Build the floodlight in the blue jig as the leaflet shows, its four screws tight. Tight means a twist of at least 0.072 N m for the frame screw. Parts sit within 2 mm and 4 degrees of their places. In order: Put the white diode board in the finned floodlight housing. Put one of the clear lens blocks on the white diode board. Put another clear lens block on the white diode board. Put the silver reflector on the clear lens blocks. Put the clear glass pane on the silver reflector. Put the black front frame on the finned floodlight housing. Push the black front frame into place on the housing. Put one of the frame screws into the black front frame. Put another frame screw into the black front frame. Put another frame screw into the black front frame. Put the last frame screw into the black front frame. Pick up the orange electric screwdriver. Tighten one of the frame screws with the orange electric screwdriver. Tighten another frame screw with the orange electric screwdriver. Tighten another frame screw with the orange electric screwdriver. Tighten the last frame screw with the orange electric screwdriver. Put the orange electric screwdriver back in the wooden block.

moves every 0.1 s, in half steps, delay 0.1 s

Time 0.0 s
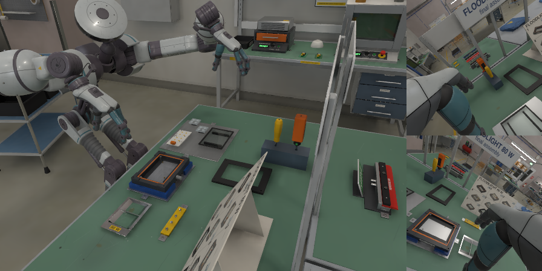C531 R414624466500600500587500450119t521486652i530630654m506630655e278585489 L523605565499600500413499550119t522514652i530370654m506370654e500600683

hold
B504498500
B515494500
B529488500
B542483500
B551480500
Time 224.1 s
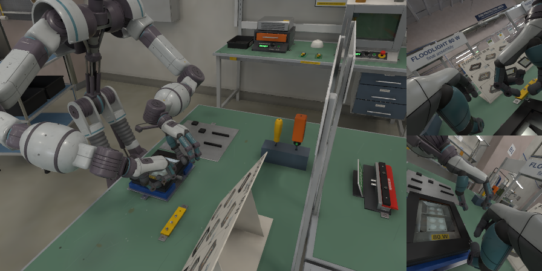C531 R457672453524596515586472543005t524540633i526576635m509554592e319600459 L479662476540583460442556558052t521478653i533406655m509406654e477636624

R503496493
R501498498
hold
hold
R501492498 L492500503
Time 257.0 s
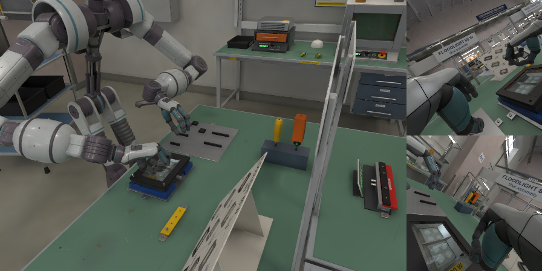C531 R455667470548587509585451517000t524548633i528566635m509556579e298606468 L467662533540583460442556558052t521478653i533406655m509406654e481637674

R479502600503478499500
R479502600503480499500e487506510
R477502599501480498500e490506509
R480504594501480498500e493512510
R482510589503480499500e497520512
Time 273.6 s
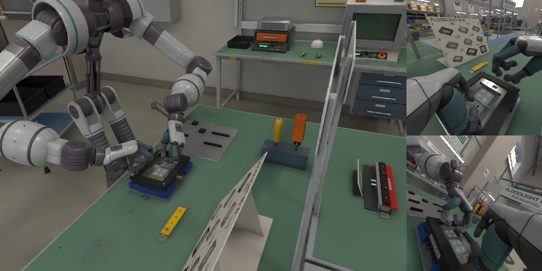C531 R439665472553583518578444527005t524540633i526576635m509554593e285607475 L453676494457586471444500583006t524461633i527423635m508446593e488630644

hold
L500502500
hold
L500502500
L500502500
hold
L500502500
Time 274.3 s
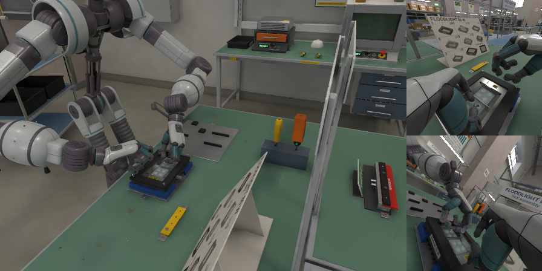C531 R439665472553583518578444527005t524540633i526576635m509554593e285607475 L453676494457586471444500583006t525461633i527423635m508446593e488630644

hold
L500500500t499500501
hold
hold
Lt499500500
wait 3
Lt500496500i500504500
hold
Lt500496500i500504500
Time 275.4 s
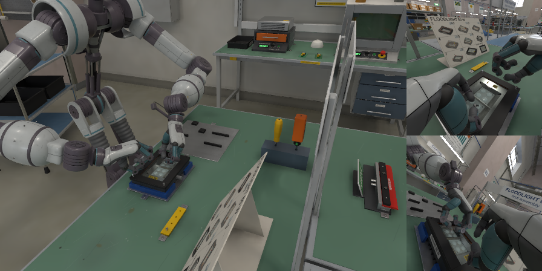C531 R439665472553583518578444527005t524540633i526576635m509554593e285607475 L453676494457586471444500583004t524459633i527424635m508446593e488630644

Lt500497500i501504500
Lt500497500i501504500
Lt500497500i501504500
Lt500497500i500504500
Lt500501500i499500500
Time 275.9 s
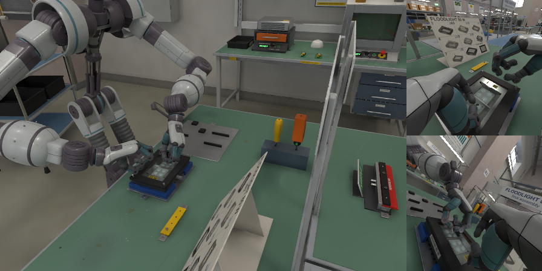C531 R439665472553583518578444527005t524540633i526576635m509554593e285607475 L453676494457586471444500583000t525454633i528431635m508446593e488630644

Lt500499499i500501499m500500499
Lm500501496
Lt500498499i501502499
Li500502499m500500496
Lm500500497
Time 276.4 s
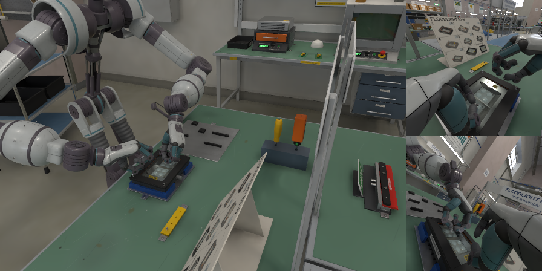C531 R439665472553583518578444527005t524540633i526576635m509554593e285607475 L453676494457586471444500583000t525454633i528431635m508446589e488630644

Lm500499497
hold
hold
L500498500
L500496500
L500492500
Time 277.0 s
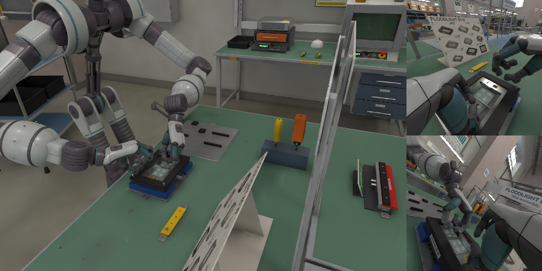C531 R439665472553583518578444527005t524540633i526576635m509554593e285607475 L453676494457586471444500583000t525454633i527431635m509445586e488630644

L500492500
L500488500
L500484500
L500488500
hold
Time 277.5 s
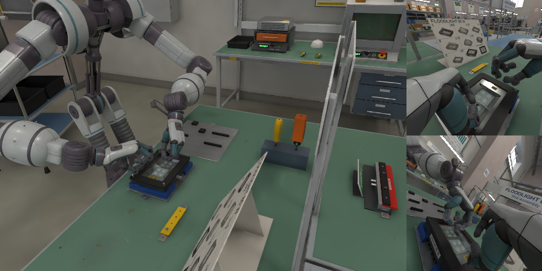C531 R439665472553583518578444527005t524540633i526576635m509554593e285607475 L453673494457586471444500583000t524454633i527431635m509445586e488629644

hold
R511500490500496500500 L499492502500502496500
R523500478500490500500 L497484503500504491500
R537498466500486500500 L495486506501506483500
R544500460500484500500 L493492510500508476500
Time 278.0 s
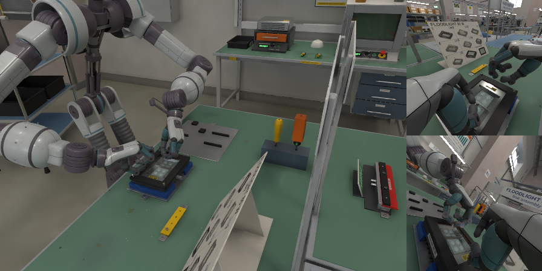C531 R441665470553583520577444530005t524540633i526576635m509554593e288609475 L452671494460587472445502584000t524454633i527431635m509445586e489628644

R540498463500484500500e565524483 L492494512500510470500
R530500472500488500500 L489496515502512466500
R515498485500494500500 L489494515502514466500
L486498516504514467500e514482489
L489494515505514465500
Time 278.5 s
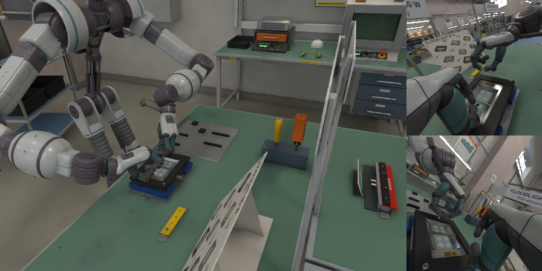C531 R450665462550582526573443538005t524540633i526576635m509554593e302616472 L451670498482595476456515589000t524454633i527431635m509445586e491626643

L487494514505514465500
R501500498 L487496514506514468500
L489498515508514468500
L489498515508514467500
L489498515510512467500e509476471
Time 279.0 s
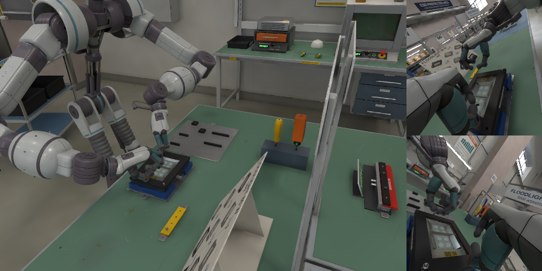C531 R450665462550582526573443538005t524540633i526576635m509554593e302616472 L449669502510598481474521594000t524454633i527431635m509445586e493621639

L487498514510512467500e508474468
L487498514510512467500e508474468
L489500515513512466500
L489500515513512466500
L490498513514512469500
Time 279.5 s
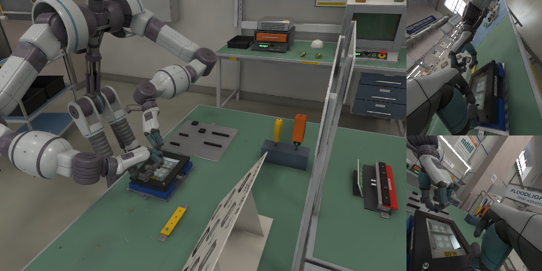C531 R450665462550582526573443538005t524540633i526576635m509554593e302616472 L448669506537592487491518598000t524454633i527431635m509445586e495615632

L487500514514512469500m500500499
L490498513515510467500
L490502513516510470500e498476455
L493504510513508475500e497478462
L494510508510506483500
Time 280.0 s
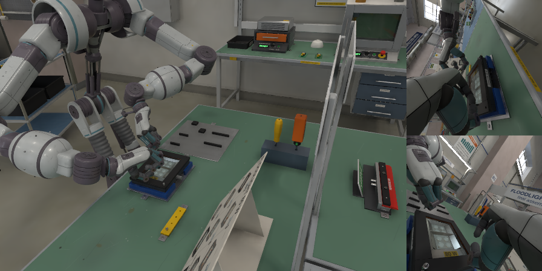C531 R450665462550583526573443538005t524540633i526576635m509554593e302616472 L446668510562578492506506600000t524454633i527431635m509445585e495610622

L496516505507502490500
L499518502
hold
L500504500
hold
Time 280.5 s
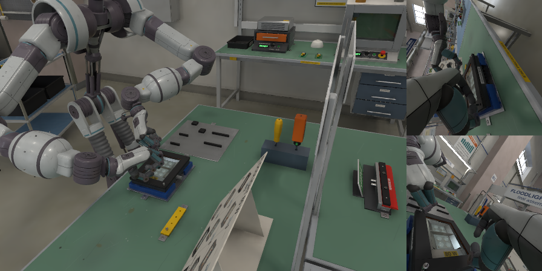C531 R450665462550582526573443538005t524540633i526576635m509554593e302616472 L446671511568573494508500600000t524454633i527431635m509445585e494610618

hold
L499502502
L497502501
L497502501
L497502501
hold
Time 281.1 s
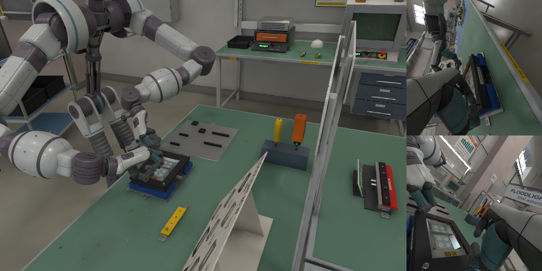C531 R450665462550582526573443538005t524540633i526576635m509554593e302615472 L445671512568573494508500600000t524454633i527431635m509445585e494610618

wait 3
L500502500
hold
hold
L500502500
hold
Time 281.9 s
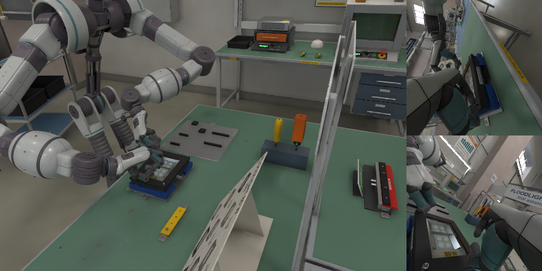C531 R450665462550582526573443538005t524540633i526576635m509554593e302616472 L445672512568573494508500600000t524454633i527431635m509445585e493610618

hold
L500502500
hold
L500500500
hold
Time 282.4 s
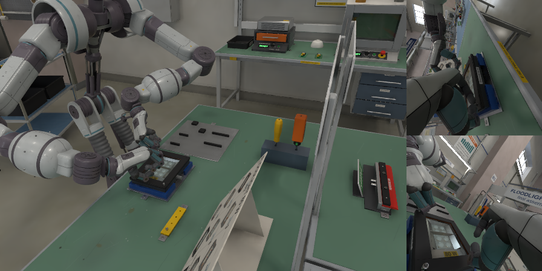C531 R450665462550582526573443538005t524540633i526576635m509554593e302615472 L445672512568573494508500600000t524454633i527431635m509445585e493611618

hold
hold
hold
hold
hold
L500498500
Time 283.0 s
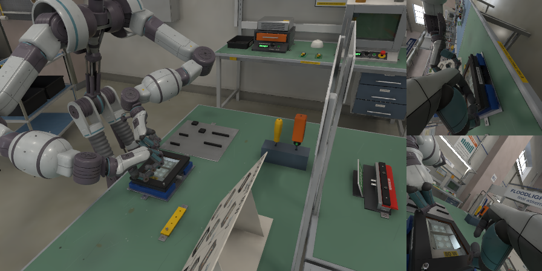C531 R450665462550582526573443538005t524540633i526576635m509554593e302616472 L445672512568573494508500600000t524454633i527431635m509445585e493611618

hold
hold
L501498498
hold
L501500498
hold
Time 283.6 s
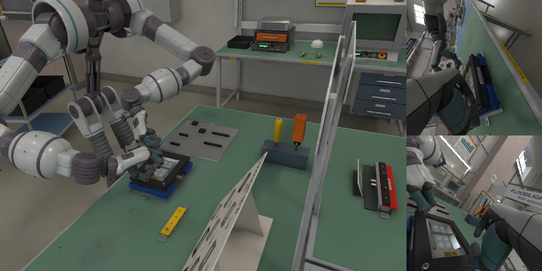C531 R450665462550582526573443538005t524540633i526576635m509554593e302615472 L445672511568573494508500600000t524454633i527431635m509445585e493610618

L500500500500502500500
hold
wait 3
L500502500
hold
L500502500
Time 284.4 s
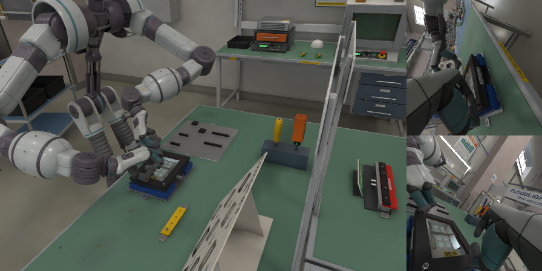C531 R450665462550582526573443538005t524540633i526576635m509554593e302615472 L445672511568573494509500600000t524454633i527431635m509445585e494610619

hold
L500502500
hold
L500502500
hold
L500502500
L500502500
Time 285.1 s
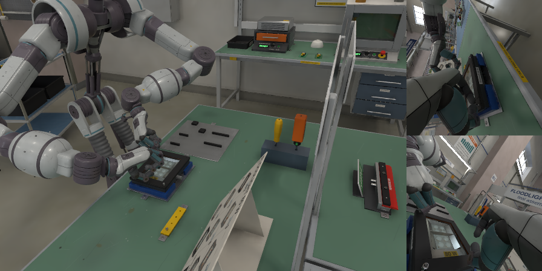C531 R450665462550582526573443538005t524540633i526576635m509554593e302615472 L445672511568573494509500600000t524454633i527431635m509445585e494610619

L500502500
L500502500
hold
L500502500
L500502500
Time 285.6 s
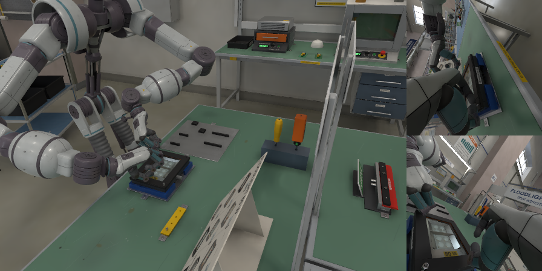C531 R450665462550582526573443538005t524540633i526576635m509554593e302615472 L445673511568573494509500600000t524454633i527431635m509445585e493611619

hold
L500500500
hold
hold
hold
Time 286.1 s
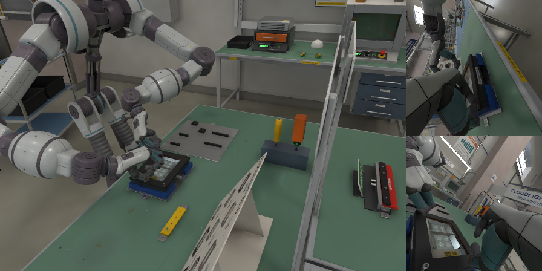C531 R450665462550582526573443538005t524540633i526576635m509554593e302616472 L445673511568573494509500600000t524454633i527431635m509445585e493611619

hold
hold
L500498500
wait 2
L502498501
hold
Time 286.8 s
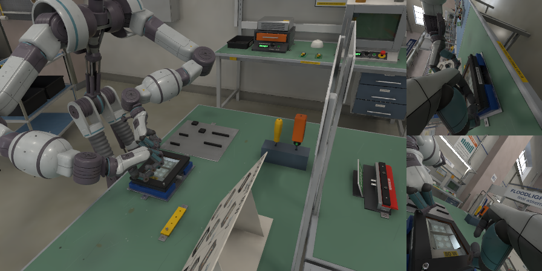C531 R450665462550582526573443538005t524540633i526576635m509554593e302616472 L445673511568573494509500600000t524454633i527431635m509445585e493611619

L501500498
hold
hold
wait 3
L500502500
hold
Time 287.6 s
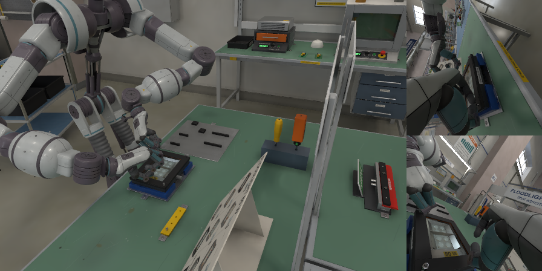C531 R450665462550582526573443538005t524540633i526576635m509554593e302615472 L445672511568573494509500600000t524454633i527431635m509445585e493611619

hold
L500502500
hold
hold
L500500500
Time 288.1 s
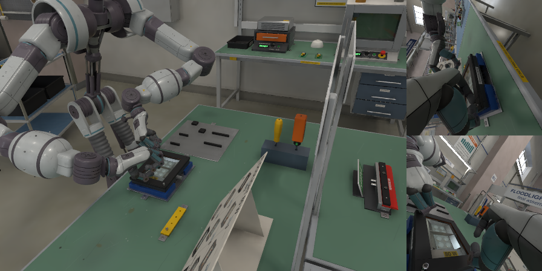C531 R450665462550582526573443538005t524540633i526576635m509554593e302615472 L445673511568573494509500600000t524454633i527431635m509445585e493611619

hold
hold
hold
hold
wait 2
L500498500
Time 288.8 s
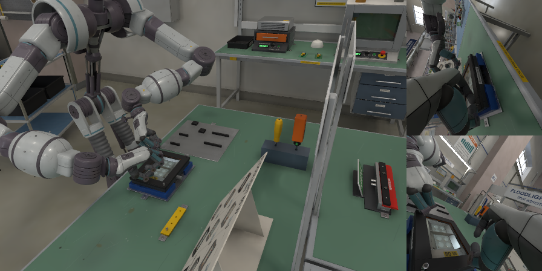C531 R450665462550582526573443538005t524540633i526576635m509554593e302616472 L445673511568573494509500600000t524454633i527431635m509445585e493611619

L501498503
L501498503
hold
hold
hold
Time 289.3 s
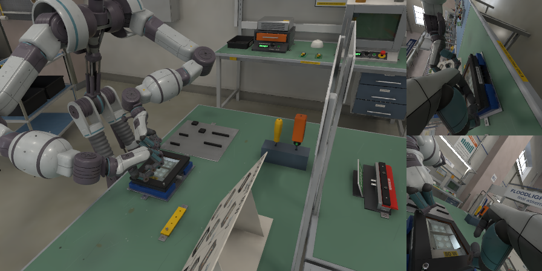C531 R450665462550582526573443538005t524540633i526576635m509554593e302615472 L446672512568573494509500600000t524454633i527431635m509445585e494611619

hold
L500502500
hold
hold
L500502500
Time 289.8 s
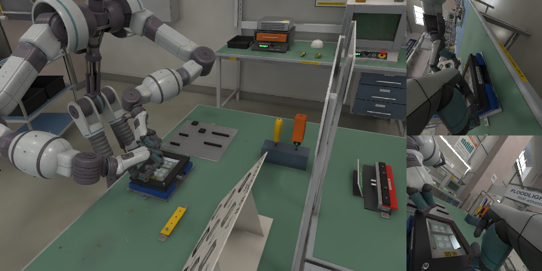C531 R450665462550582526573443538005t524540633i526576635m509554593e302615472 L446673511568573494509500600000t524454633i527431635m509445585e494611619

hold
hold
hold
L500502500
hold
L500502500
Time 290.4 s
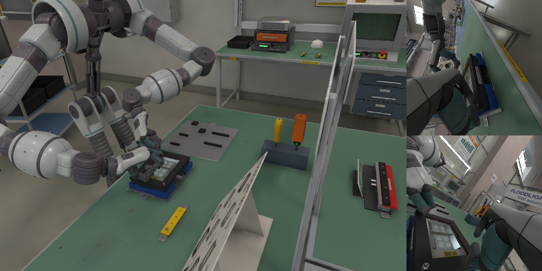C531 R450665462550582526573443538005t524540633i526576635m509554593e302615472 L446673511568573494509500600000t524454633i527431635m509445585e493611619

L500500500
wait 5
Lt500499500
Lt500499500i500501500
Lt500501500i500499500
hold
Lt500502500i500498500
Lt500503500i499496500m500500502
Lt500505500i499494500m500501504
Lm500501505
Lm500501504
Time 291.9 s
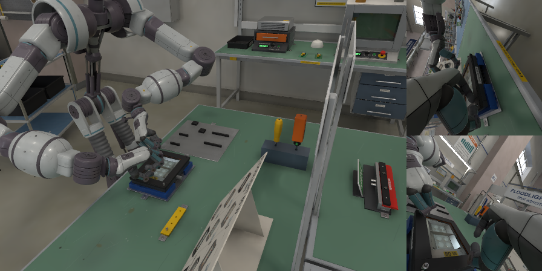C531 R450665462550582526573443538005t524540633i526576635m509554593e302615472 L446673511568573494509500600002t524458633i527426635m509446588e493611619

Li500499500m500500503
Lm500499503
L500496500
L500490500
L502484501
L502478501
